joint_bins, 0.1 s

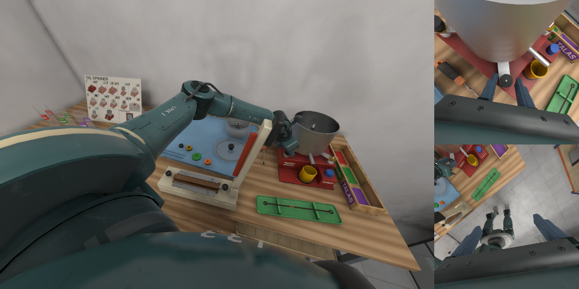R joints 157 35 -121 90 -39 105 -134, 370 -193 1387, 0 0 -100, 0 -100 0, 110. L joints 87 23 -111 66 -91 37 14, 655 96 960, 44 -29 -85, -56 -83 0, 37. Torso joints 490. Base. Head 39 43. Camera 93 53 1423, 57 47 -68, 63 -77 0

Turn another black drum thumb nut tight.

128 128 128 128 128 128 128 255 128 128 128 128 128 128 128 0 128 128 128 128 128 128
